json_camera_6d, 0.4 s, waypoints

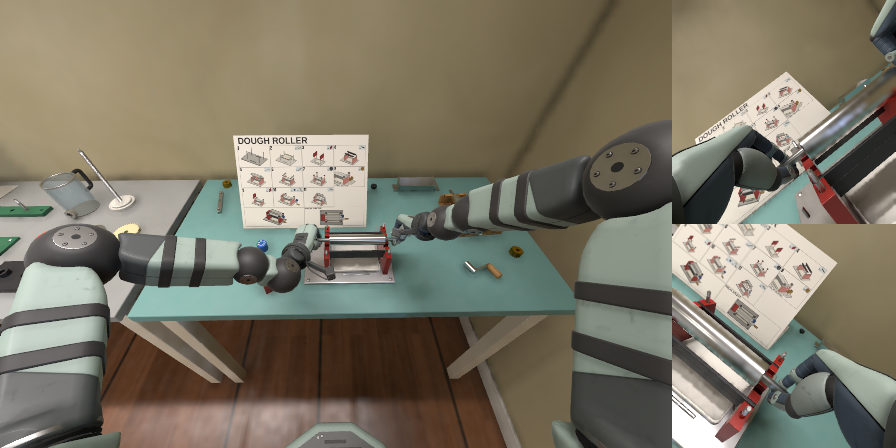R 160 45 677, -26 68 69, -1 -72 70, 0, tips 13 33 104, 14 42 105, 5 38 52, -8 36 47. L -45 47 677, 28 23 93, 2 97 -24, 0, tips 12 -36 104, 14 -44 105, 5 -38 53, -8 -36 47. Base. Camera 1480, 0 -70 -72
{"right": {"position": [0.160, 0.045, 0.677], "rotation": [-0.966, -0.170, -0.194, -0.014, -0.716, 0.698], "gripper": 0.000, "thumb": [0.013, 0.033, 0.104], "index": [0.014, 0.042, 0.105], "middle": [0.005, 0.038, 0.052], "ring": [-0.008, 0.036, 0.047]}, "left": {"position": [-0.045, 0.047, 0.677], "rotation": [0.960, -0.082, -0.268, 0.016, 0.971, -0.241], "gripper": 0.000, "thumb": [0.012, -0.036, 0.104], "index": [0.014, -0.044, 0.105], "middle": [0.005, -0.038, 0.053], "ring": [-0.008, -0.036, 0.047]}, "base": [0.000, 0.000, 0.000]}

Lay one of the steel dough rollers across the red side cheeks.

{"right": {"position": [0.160, 0.049, 0.680], "rotation": [-0.966, -0.171, -0.194, -0.014, -0.714, 0.700], "gripper": 0.001, "thumb": [0.017, 0.051, 0.097], "index": [0.017, 0.027, 0.099], "middle": [0.005, 0.037, 0.053], "ring": [-0.008, 0.036, 0.047]}, "left": {"position": [-0.044, 0.050, 0.678], "rotation": [0.960, -0.082, -0.269, 0.016, 0.971, -0.240], "gripper": 0.000, "thumb": [0.018, -0.053, 0.097], "index": [0.017, -0.029, 0.099], "middle": [0.005, -0.038, 0.053], "ring": [-0.008, -0.036, 0.047]}, "base": [0.000, 0.000, 0.000]}
